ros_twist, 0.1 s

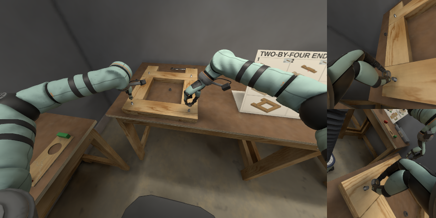R 558 -21 95, 0 0 -100, -34 94 0, 5, tips 14 27 104, 14 52 105, 5 38 53. L 559 282 96, 2 -1 -100, -82 -57 -1, 5, tips 13 -28 104, 13 -52 105, 5 -37 53. Base. Camera 171 19 462, 66 15 -74, 19 -98 -3

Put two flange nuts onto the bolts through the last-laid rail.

right_twist: {linear: {x: 0.000, y: 0.000, z: 0.000}, angular: {x: 0.00, y: 0.00, z: 0.00}}
right_gripper: {position: 0.000}
right_thumb: {thumb_x: 0.000, thumb_y: 0.000, thumb_z: 0.000}
right_index: {index_x: 0.000, index_y: 0.000, index_z: 0.000}
right_middle: {middle_x: 0.000, middle_y: 0.000, middle_z: 0.000}
left_twist: {linear: {x: -0.006, y: 0.012, z: 0.002}, angular: {x: 0.05, y: 0.04, z: 0.06}}
left_gripper: {position: 0.000}
left_thumb: {thumb_x: 0.000, thumb_y: 0.000, thumb_z: 0.000}
left_index: {index_x: 0.000, index_y: 0.000, index_z: 0.000}
left_middle: {middle_x: 0.000, middle_y: 0.000, middle_z: 0.000}
cmd_vel: {linear: {x: 0.000, y: 0.000}, angular: {z: 0.00}}
